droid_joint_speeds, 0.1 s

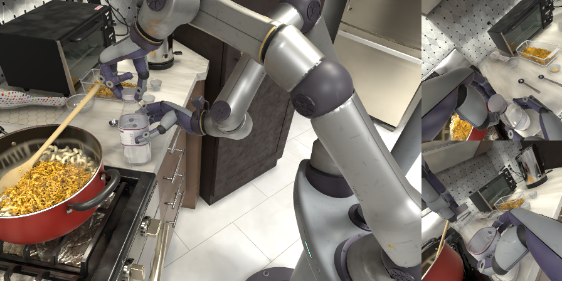R joints -31 35 114 63 -64 30, 592 -103 94, 88 32 -35, 35 -94 0, 62, tips 18 8 137, 26 88 138, 6 87 137, -15 84 134. L joints -43 49 48 -32 64 29, 601 -93 205, 0 0 -100, -96 29 0, 30, tips 13 -27 136, 25 -76 138, 6 -70 137, -11 -28 70. Camera 432 522 579, -3 -77 -64, -100 0 6

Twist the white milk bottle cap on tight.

[0.00, 0.00, 0.00, 0.00, 0.00, 0.00, 0.56, 0.000, 0.000, 0.000, 0.000, 0.000, 0.000, 0.000, 0.000, 0.000, 0.000, 0.009, 0.008, 0.00, 0.00, 0.00, 0.00, 0.00, 0.00, 0.85, 0.018, 0.005, 0.004, 0.000, 0.000, 0.000, 0.000, 0.000, 0.000, 0.000, 0.000, 0.000]
